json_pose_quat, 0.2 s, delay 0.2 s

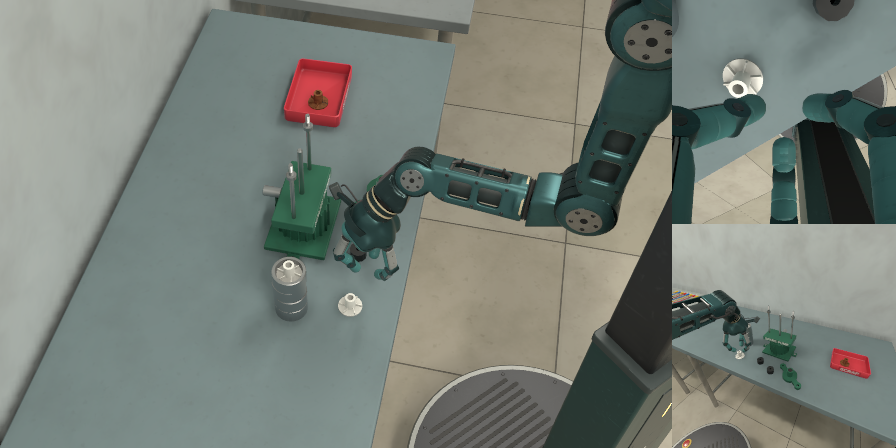R 321 216 94, -1 0 -100, -41 -91 0, 32, tips 0 -24 152, 21 12 152, -21 12 152. Base. Camera -369 773 1363, 50 -35 -79, -57 -82 0
{"arm": {"position": [0.321, 0.216, 0.094], "rotation": [0.002, 0.978, -0.209, -0.003], "gripper": 0.032, "thumb": [0.000, -0.024, 0.152], "index": [0.021, 0.012, 0.152], "middle": [-0.021, 0.012, 0.152]}, "base": [0.000, 0.000, 0.000]}

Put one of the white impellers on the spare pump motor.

{"arm": {"position": [0.316, 0.257, 0.062], "rotation": [0.000, 0.991, -0.133, 0.000], "index": [0.021, 0.013, 0.152], "middle": [-0.022, 0.013, 0.152]}}
